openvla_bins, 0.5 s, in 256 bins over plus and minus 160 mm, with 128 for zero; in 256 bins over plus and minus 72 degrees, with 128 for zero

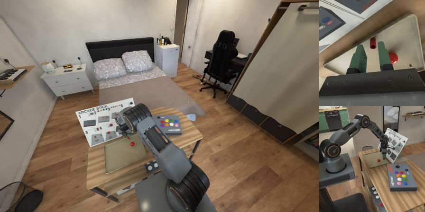R -261 239 869, 1 74 67, 100 -2 1, 27. Base. Camera 817, 0 -74 -67

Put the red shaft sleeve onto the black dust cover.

130 141 138 128 128 128 72 128 128 128
